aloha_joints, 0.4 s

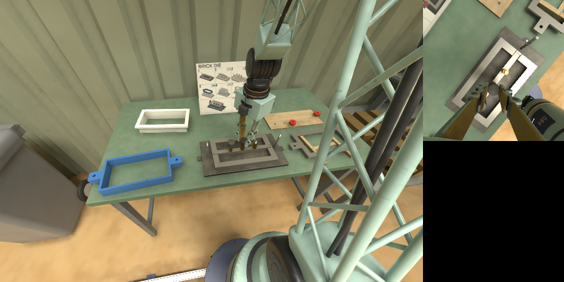R joints 6 17 136 1 26 55, 513 -50 114, 0 1 -100, -88 -47 -1, 32. Torso joints 70. Base. Head -11 48. Camera 57 195 648, 66 -13 -74, -19 -98 0
[0.107, 0.304, 2.382, 0.013, 0.453, 0.965, 0.18, 0.070, 0.000, 0.000, 0.000, -0.194, 0.837]

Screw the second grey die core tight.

[0.107, 0.304, 2.381, 0.005, 0.449, 1.640, 0.12, 0.070, 0.000, 0.000, 0.000, -0.194, 0.837]
